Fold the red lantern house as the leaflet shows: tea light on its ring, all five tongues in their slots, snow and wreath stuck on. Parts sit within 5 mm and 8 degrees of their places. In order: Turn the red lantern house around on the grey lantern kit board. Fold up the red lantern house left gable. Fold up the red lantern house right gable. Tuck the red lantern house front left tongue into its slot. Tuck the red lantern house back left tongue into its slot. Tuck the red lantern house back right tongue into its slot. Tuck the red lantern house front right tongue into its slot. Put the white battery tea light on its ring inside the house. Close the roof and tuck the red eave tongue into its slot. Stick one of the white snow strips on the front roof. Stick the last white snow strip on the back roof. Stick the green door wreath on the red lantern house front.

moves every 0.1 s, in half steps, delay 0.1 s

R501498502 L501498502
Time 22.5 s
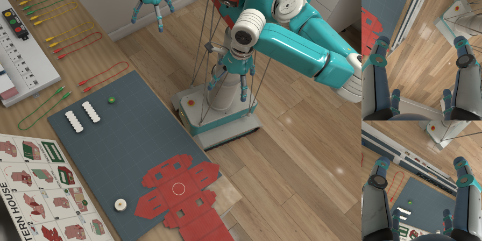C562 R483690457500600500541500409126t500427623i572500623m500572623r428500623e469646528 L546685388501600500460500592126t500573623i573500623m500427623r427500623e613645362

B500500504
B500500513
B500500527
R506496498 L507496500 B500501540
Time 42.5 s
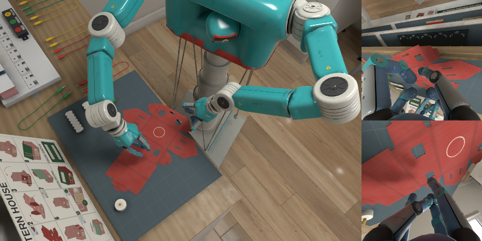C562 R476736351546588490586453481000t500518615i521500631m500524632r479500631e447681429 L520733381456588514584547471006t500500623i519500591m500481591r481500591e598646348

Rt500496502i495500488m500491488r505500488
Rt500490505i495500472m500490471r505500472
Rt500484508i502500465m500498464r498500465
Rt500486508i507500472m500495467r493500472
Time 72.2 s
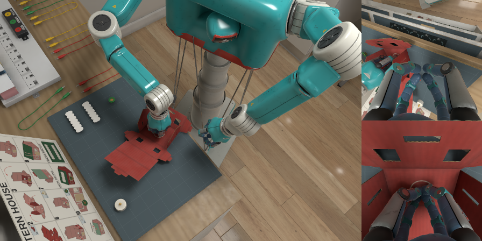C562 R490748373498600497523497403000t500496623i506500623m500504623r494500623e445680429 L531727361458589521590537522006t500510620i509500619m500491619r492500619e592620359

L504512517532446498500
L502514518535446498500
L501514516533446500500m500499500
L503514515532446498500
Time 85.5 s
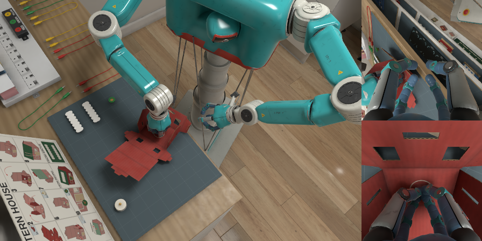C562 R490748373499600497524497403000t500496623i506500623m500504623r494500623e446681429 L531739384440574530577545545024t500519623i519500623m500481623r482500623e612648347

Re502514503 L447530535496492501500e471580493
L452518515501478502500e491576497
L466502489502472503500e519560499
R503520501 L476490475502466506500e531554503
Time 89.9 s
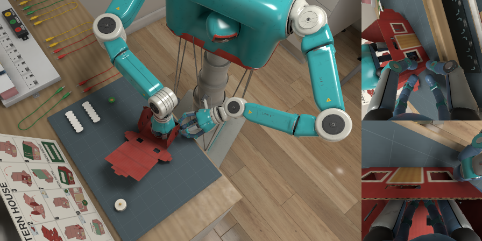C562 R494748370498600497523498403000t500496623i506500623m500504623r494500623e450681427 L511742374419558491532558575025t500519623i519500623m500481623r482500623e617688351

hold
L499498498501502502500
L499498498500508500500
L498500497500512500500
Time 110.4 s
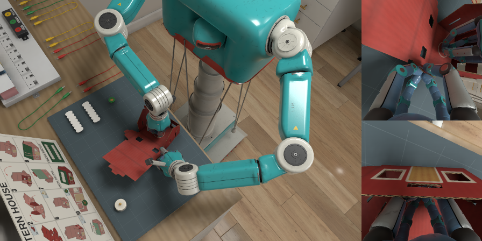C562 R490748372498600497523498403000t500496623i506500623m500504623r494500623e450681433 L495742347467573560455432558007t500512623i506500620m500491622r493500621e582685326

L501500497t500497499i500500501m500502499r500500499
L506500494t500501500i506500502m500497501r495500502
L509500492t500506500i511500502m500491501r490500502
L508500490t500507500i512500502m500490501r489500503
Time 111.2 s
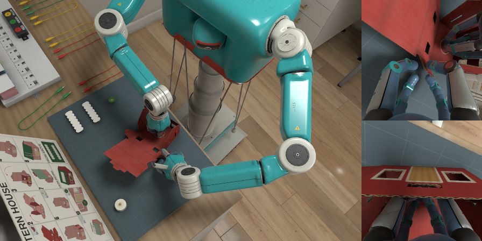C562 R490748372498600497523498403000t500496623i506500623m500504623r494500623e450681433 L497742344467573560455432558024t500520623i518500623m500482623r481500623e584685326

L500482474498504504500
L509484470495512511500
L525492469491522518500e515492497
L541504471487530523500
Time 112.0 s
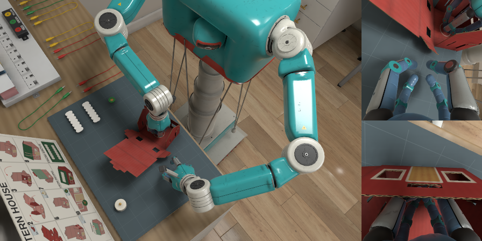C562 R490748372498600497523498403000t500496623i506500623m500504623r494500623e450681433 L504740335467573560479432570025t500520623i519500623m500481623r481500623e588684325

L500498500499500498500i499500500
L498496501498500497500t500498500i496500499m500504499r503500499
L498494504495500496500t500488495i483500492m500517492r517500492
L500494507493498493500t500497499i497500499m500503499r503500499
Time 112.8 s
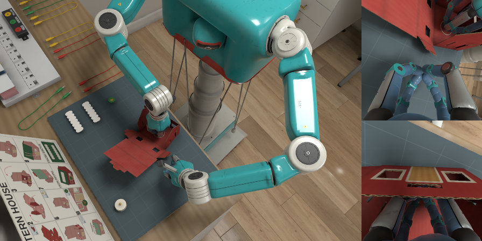C562 R490748372498600497523498403000t500496623i506500623m500504623r494500623e450681433 L504738337472580553474440576008t500512621i509500620m500491620r490500620e587679324

L498490508490500492500r495500503
L498490508490500492500t500503502i506500503m500494503
L501492509491498489500
L501492509491498489500
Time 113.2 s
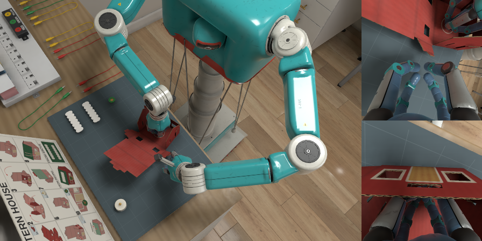C562 R490748372498600497523498403000t500496623i506500623m500504623r494500623e450681433 L504737338476585548471447580015t500515623i514500622m500486622r486500623e586677324

L500492507490500492500
L499492506491500494500
L499494506494500494500
hold
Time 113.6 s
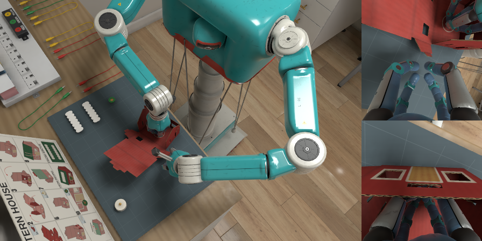C562 R490748372498600497523498403000t500496623i506500623m500504623r494500623e450681433 L504736340482589541467455583017t500515623i515500623m500485623r485500623e584674323

hold
hold
L488504501510508508500
L476512504518514512500
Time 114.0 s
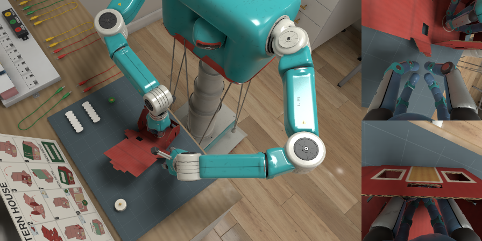C562 R490748372498600497523498403000t500496623i506500623m500504623r494500623e450681433 L504736340483590541467456583017t500515623i515500623m500485623r485500623e583675323

L474518508514514510500
L476518511
L481516515
L488516515500496500500
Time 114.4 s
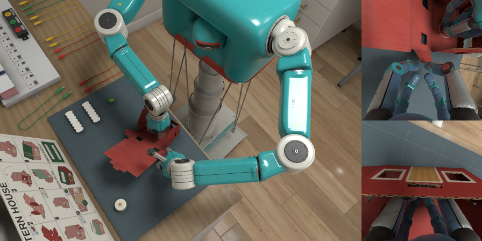C562 R490748372498600497523498403000t500496623i506500623m500504623r494500623e450681433 L499739342481585549477447582017t500515623i515500623m500485623r485500623e579679324

L494514513502494496500
L497510509506490491500
L501504504512474482500
L502498503520460472500
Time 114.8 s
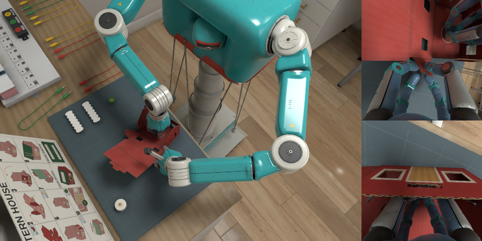C562 R490748372498600497523498403000t500496623i506500623m500504623r494500623e450681433 L497742345481584551468446578017t500515623i515500623m500485623r485500623e577681325

L504494499523450466500e496490498
L503490498522448464500
L505490497517448465500
L506492498513452465500
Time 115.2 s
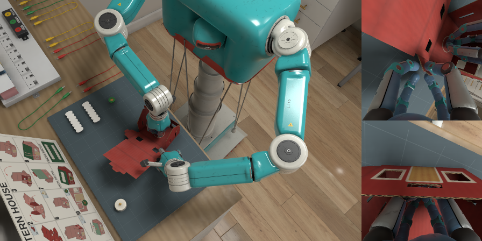C562 R490748372498600497523498403000t500496623i506500623m500504623r494500623e450681433 L498741345482580557435447555017t500516624i515500623m500485623r485500623e576680325

L504494499506456470500
L500496500498462472500
L497498502494474480500t500498499
L494498502495486489500
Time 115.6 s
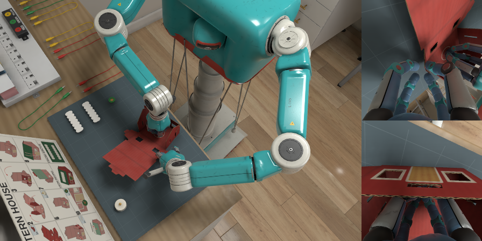C562 R490748372498600497523498403000t500496623i506500623m500504623r494500623e450681433 L498741345483582555411463527018t500517624i515500623m500485623r485500623e577677324

L497498502497494495500
Lt500498499r499500500
L500500500
Lt500498499
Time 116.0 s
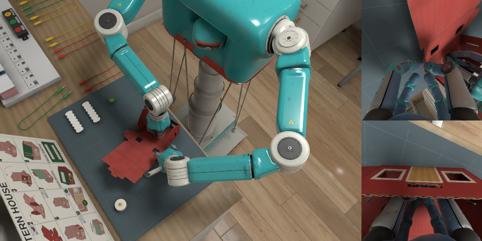C562 R490748372498600497523498403000t500496623i506500623m500504623r494500623e450681433 L498740345484584551407469522017t500516623i515500623m500485623r485500623e576675324

hold
Li499500500m500501500
Lt500497498i495500498m500505498r504500498
Lt500492496i488500494m500512494r511500495
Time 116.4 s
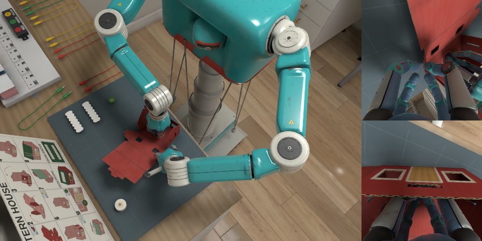C562 R490748372498600497523498403000t500496623i506500623m500504623r494500623e450681433 L498741345484584551408469522016t500515623i515500623m500485623r485500623e576675324

Lt500488494i483500490m500517490r517500491
Lt500488494i485500491m500515491r516500491
Lt500495498i496500498m500504498r505500497
Lt500501501i500500501m500500501r500500501
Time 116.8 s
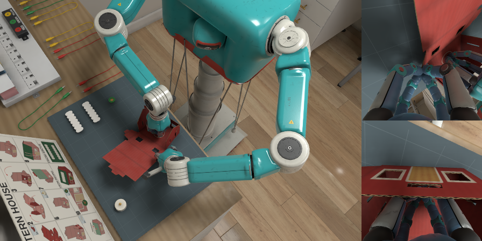C562 R490748372498600497523498403000t500496623i506500623m500504623r494500623e450681433 L498741345483584551408469522002t500509620i506500619m500493619r493500619e576675324

Lm500501500
Lt500499500i499500500r501500500
Li498500499m500503499
Li497500499r502500499
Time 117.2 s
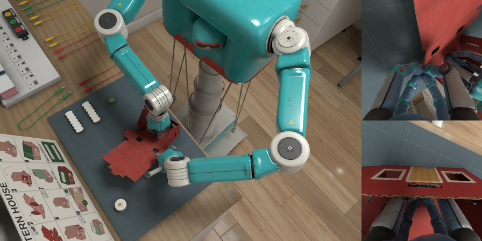C562 R490748372498600497523498403000t500496623i506500623m500504623r494500623e450681433 L498741345483584551408469522005t500510621i507500620m500492620r492500620e576675324

Lt500499500i499500500m500502500r501500500
Lt500500501i500500501m500501500r499500500
Lt500501501i502500501m500499501r498500501
Li502500501m500498501r497500502
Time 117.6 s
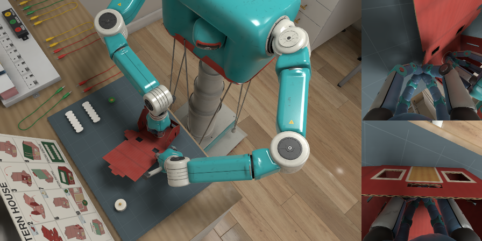C562 R490748372498600497523498403000t500496623i506500623m500504623r494500623e450681433 L498740345483584551408469522005t500510622i508500621m500492621r492500620e576675324

Lt500501501i502500501
Lt500501500i503500501r498500501
Lt500501500m500498500r498500501
hold
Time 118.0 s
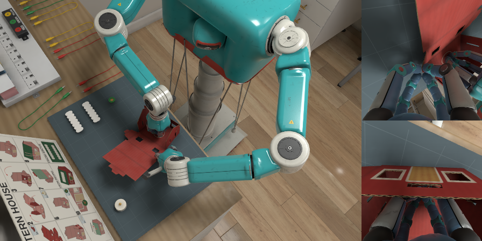C562 R490748372498600497523498403000t500496623i506500623m500504623r494500623e450681433 L498741345483584551408469522008t500511622i510500622m500490622r490500622e576675324

L497500502499504503500t500501501m500498501r498500501
L495500503497510507500
L492502503496514508500
L491502504494516509500
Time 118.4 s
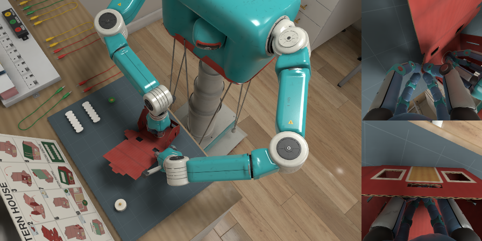C562 R490748372498600497523498403000t500496623i506500623m500504623r494500623e450681433 L497741346484584551410466528011t500512623i511500622m500488623r488500623e575676324

L491502504491516508500
L492500506488516508500
L494500506487514506500
L495500503489510505500t500501500i502500501m500499500r499500500
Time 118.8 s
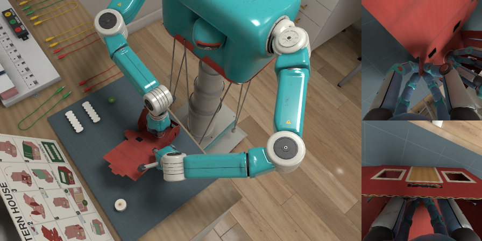C562 R490748372498600497523498403000t500496623i506500623m500504623r494500623e450681433 L495742347485587546416464541011t500512623i512500622m500488623r487500623e573676325

L495502503494506502500
Li503500501r499500500
hold
Li501500500
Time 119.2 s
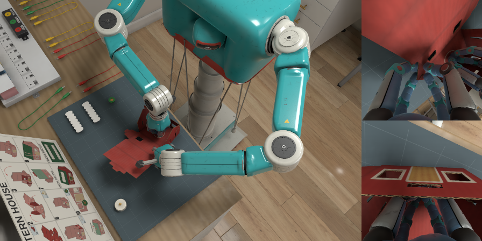C562 R490748372498600497523498403000t500496623i506500623m500504623r494500623e450681433 L494742347485588544418464544013t500513623i514500623m500487623r486500623e572675325

R500498500 L500498500
Li499500500r501500500
hold
hold
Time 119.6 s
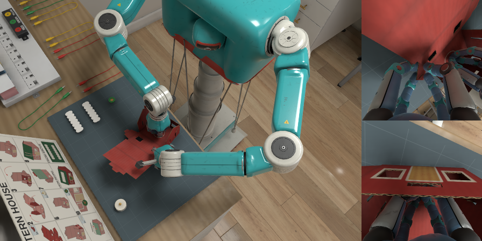C562 R490748372498600498523498403000t500496623i506500623m500504623r494500623e450681433 L494742347485588544417464544013t500513623i514500623m500487623r486500623e572675325

hold
R501514502 L502498499r501500500
R502528503 L502498499498500501500
R502530503
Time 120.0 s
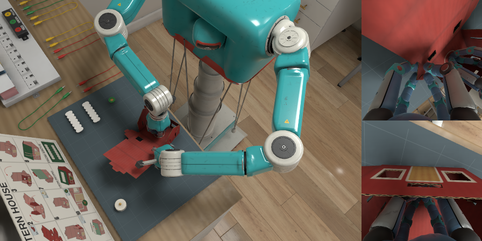C562 R490748372498600497523497403000t500496623i506500623m500504623r494500623e450681433 L494742347485589544418464544013t500513623i514500623m500487623r486500623e572675325

Ri462500462
hold
hold
hold
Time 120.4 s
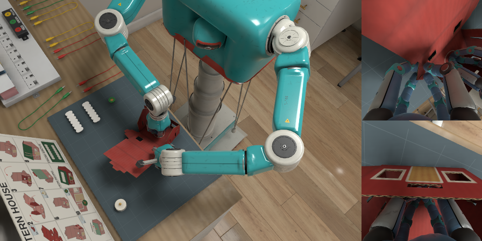C562 R490748372498600497523497403000t500496623i506500623m500504623r494500623e450682433 L495742347485589544418464544013t500513623i514500623m500487623r487500623e572675325

hold
L499500496
hold
hold
hold
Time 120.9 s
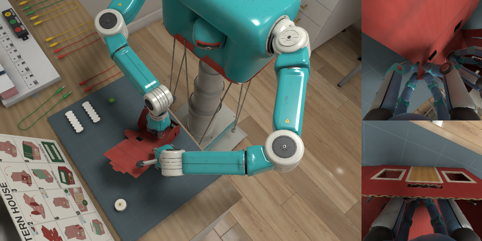C562 R490748372498600497523497403000t500496623i506500623m500504623r494500623e450682433 L495742347485589544418464544013t500513623i514500623m500487623r487500623e572675325

R502528503 Lt500498499i496500498m500504498r504500498
R502524503 Lt500494497i491500496m500509496r509500496
Lt500491495i487500493m500513493r513500493
Lt500492496i488500493m500512493r513500493
Lt500496498i492500495m500509495r510500494
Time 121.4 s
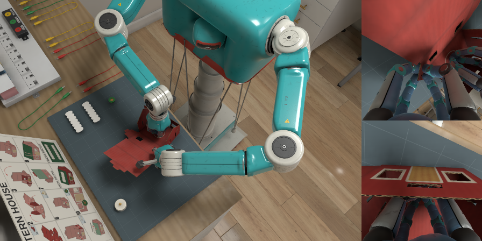C562 R490748372498600497523497403000t500496623i506500623m500504623r494500623e450682433 L495742347485589544418464544004t500509621i508500621m500491621r490500622e572675325

Li493500496m500508496r509500495
Lm500507496
Lt500498499r508500496
Li494500497m500507497
Lm500506497
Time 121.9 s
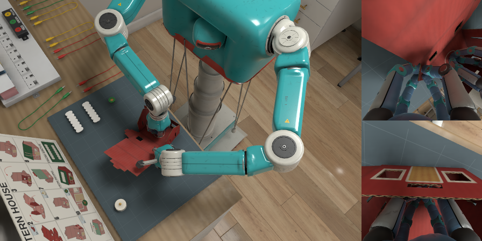C562 R490748372498600497523497403000t500496623i506500623m500504623r494500623e450682433 L495742347485589544418464544004t500508621i508500621m500491621r490500622e572675325

Li495500497r507500496
Lt500498499
Lt500499500i495500498m500505498r506500497
Li496500498
hold
Lt500499499m500504497r505500497
L501498497i498500499m500503499r503500499
L506496494t500499500i499500500m500501500r501500500
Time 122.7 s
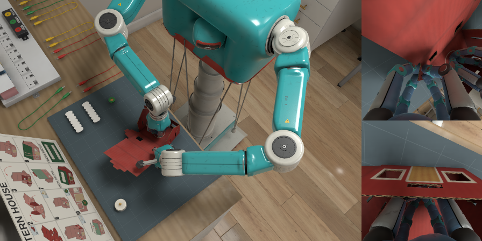C562 R490748372498600497523497403000t500496623i506500623m500504623r494500623e450682433 L495742347485589544418464544005t500509621i509500621m500491622r490500622e572675325

L512494492t500501500i501500500m500499500r499500500
L513494491t500502500i502500500m500498500r498500500
L511496491t500503499i504500499m500497499r497500499
L506494491t500504500i505500500m500496500r496500500
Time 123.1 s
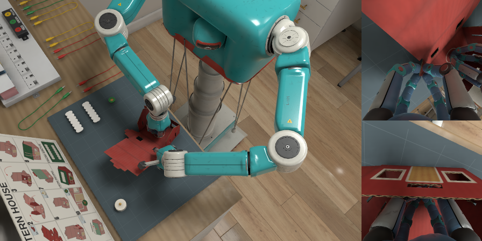C562 R490748372498600497523497403000t500496623i506500623m500504623r494500623e450682433 L497741346485589544418464544010t500512622i511500622m500489622r488500622e574675324

L502492489t500506501i506500501m500494501r494500501
L498486482i506500501m500494501r494500501
L496482479500502500500t500504501i505500501r496500501
L503480476499512506500i503500501
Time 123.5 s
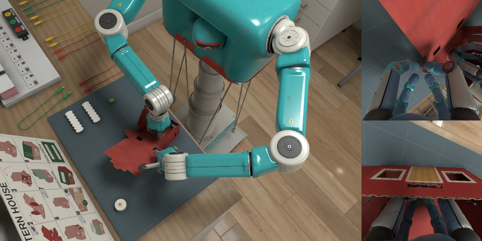C562 R490748372498600497523497403000t500496623i506500623m500504623r494500623e450682433 L497739342485589543418464544021t500518623i517500622m500483623r482500623e575673324

L515478476498522511500i502500501
L533482478496530515500m500499500r499500500
L546486486494534516500
L532492493496524512500
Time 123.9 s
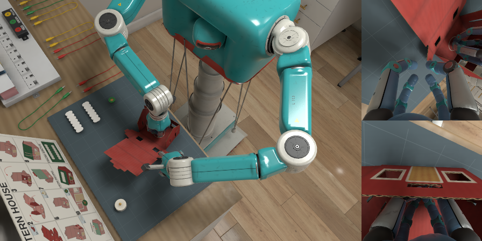C562 R490748372498600497523497403000t500496623i506500623m500504623r494500623e450682433 L501735339485589544430459559024t500519623i519500623m500482623r481500623e578672323

L511496498
L500500500500502500500
hold
L501500497499502503500
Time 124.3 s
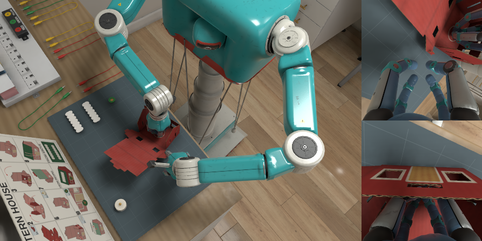C562 R490748372498600497523497403000t500496623i506500623m500504623r494500623e450682433 L504735338485589544436457564024t500519623i519500623m500481623r481500623e582672323

L498500494498508511500
L497502488494518523500
L494504484493528536500
L494504480492534546500
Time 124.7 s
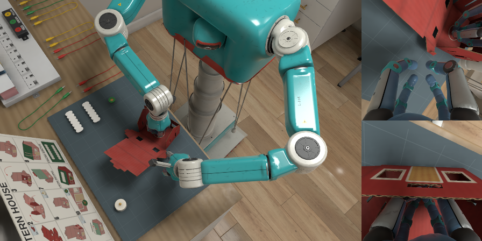C562 R490748372498600497523497403000t500496623i506500623m500504623r494500623e450682433 L503735337478588543448453571024t500519623i519500623m500481623r481500623e585673323

L495506477492536549500
L495506477492536549500
L494508480490536547500
L489510483490534547500
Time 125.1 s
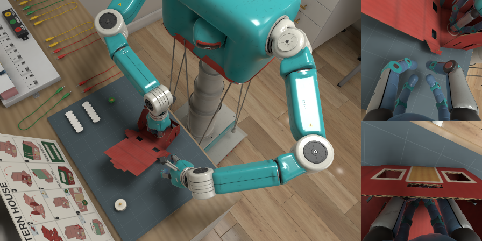C562 R490748372498600497523497403000t500496623i506500623m500504623r494500623e450682433 L502736333460579546487446583024t500519623i519500623m500481623r481500623e591679324

L468528495493528536500
L447544511495520525500e454544511
L435536529498514511500
L442516539499510503500
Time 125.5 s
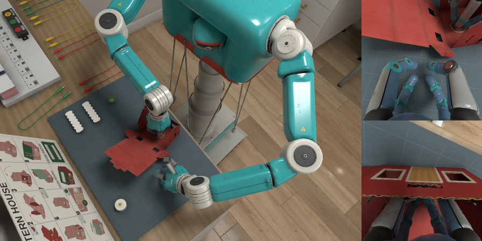C562 R490748372498600497523497403000t500496623i506500623m500504623r494500623e450682433 L493743333451571551516450585024t500519623i519500623m500481623r481500623e589688326

L469498540500514500500
L500490536500520500500
R506524501 L513486534501524502500t500504502
R511524498 L515486531504528502500t500505502
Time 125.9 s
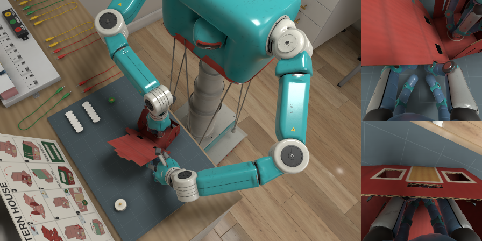C562 R490748372498600497523498403000t500496623i506500623m500504623r494500623e450682433 L489742341457571556526450583021t500515621i519500623m500481623r481500623e581690327

R514524496 L517490525504528502500t500505502
R517524493 L519496518504528502500
R521524491 L521500510504528502500
R521524491 L520504501506528501500
